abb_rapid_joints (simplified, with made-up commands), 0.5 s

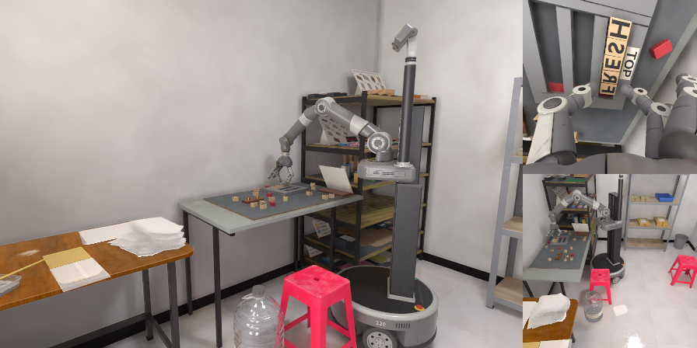R joints 8 52 -15 81 1 53 -23, 691 -204 76, 6 -3 -100, 95 -31 7, 38, tips 0 -32 175, 30 113 166, 0 29 178, -30 113 167. Torso joints 742. Base. Camera 26 1887 491, 37 -92 -17, -93 -37 -1
MoveAbsJ [8.3,51.6,-14.5,80.7,1.2,53.4,-23.5], v10, fine, tool0;
g_MoveTo 38.0;
Set_thumb [0.0,-32.1,175.3];
Set_index [30.3,113.0,166.0];
Set_middle [0.0,29.2,178.1];
Set_ring [-30.3,112.7,166.7];
Set_torso [742.3];
Set_base [0.0,0.0,0.0];

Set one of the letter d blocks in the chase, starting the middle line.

MoveAbsJ [10.9,51.6,-1.9,75.9,-10.6,58.2,-59.0], v200, fine, tool0;
Set_thumb [0.0,-31.8,176.3];
Set_index [30.3,123.6,157.9];
Set_middle [0.0,30.2,177.8];
Set_ring [-30.3,124.3,157.5];
